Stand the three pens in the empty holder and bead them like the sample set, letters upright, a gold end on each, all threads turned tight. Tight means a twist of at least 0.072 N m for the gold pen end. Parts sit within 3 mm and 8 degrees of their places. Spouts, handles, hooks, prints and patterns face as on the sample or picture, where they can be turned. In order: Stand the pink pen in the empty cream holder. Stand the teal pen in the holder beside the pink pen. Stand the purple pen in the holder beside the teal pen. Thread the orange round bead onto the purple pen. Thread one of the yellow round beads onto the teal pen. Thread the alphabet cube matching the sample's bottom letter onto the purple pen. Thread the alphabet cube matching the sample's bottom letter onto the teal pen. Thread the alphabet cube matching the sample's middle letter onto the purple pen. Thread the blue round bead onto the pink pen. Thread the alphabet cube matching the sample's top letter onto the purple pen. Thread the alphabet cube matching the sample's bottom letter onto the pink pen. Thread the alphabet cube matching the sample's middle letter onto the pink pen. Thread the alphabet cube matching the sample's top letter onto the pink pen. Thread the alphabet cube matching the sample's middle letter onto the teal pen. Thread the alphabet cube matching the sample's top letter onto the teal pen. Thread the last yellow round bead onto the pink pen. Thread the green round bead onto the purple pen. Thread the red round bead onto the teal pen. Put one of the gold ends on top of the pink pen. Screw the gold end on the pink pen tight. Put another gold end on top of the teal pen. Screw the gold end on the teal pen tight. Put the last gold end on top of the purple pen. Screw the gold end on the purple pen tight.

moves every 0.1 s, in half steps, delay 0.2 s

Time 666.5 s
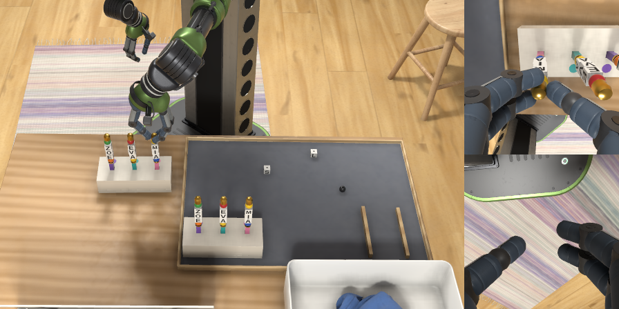C547 R428865716499600500438500421027t500477645i512522647m488522647e426729728 L461779533501600500400501503004t500512645i512493646m488489647e500722616

L502500500500480502500t500501500i500499500m500499500
L502500502500484500500t500503500i500497500m500498500
L502502502500484500500t500504500i500495500m500497499
Lt500505500i500494500m500496499
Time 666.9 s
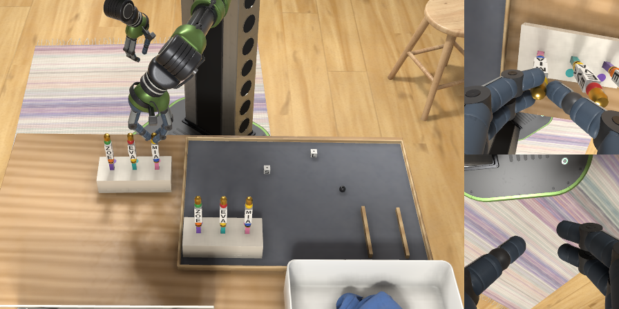C547 R428865716499600500438500421027t500477645i512522647m488522647e426729728 L461779532501600500401501488005t500513645i512494646m488487647e501723618

Li500491500m500495499
Lm500497500
hold
hold
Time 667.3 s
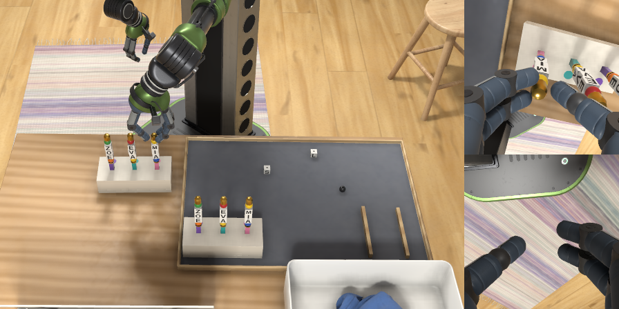C547 R428865716499600500438500421027t500477645i512522647m488522647e426729728 L461779533501600500402501481015t500517645i512488646m488484646e501724619

L500492502
L500482502
L502474502
L502470500
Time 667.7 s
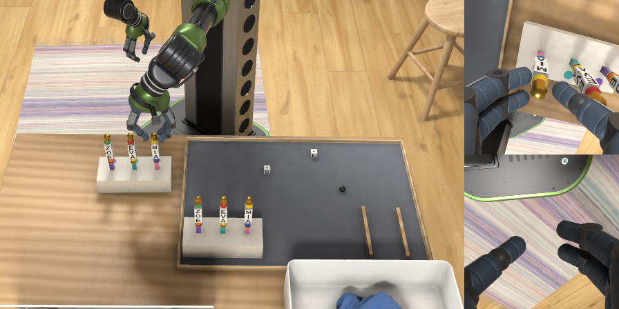C547 R428865716499600500438500421027t500477645i512522647m488522647e426729728 L461779533501600500402501481019t500518645i512483646m488482646e501724619

L502478500
hold
hold
hold
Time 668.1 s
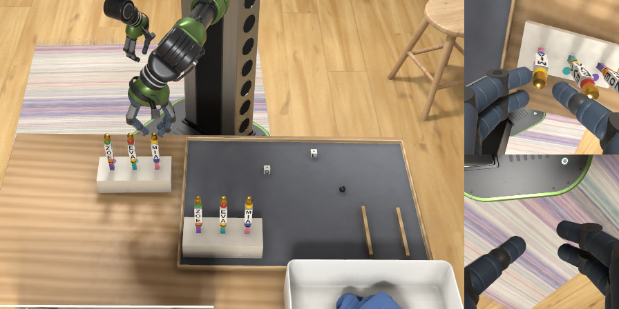C547 R428865716499600500438500421027t500477645i512522647m488522647e426729728 L461774532501600500402501481019t500518645i512483646m488482646e501724619

L491494502
L479486504t500505500i500495500m500496500
L459472502t500514500i500486500m500487500
L444462503t500520500i500480500m500480500
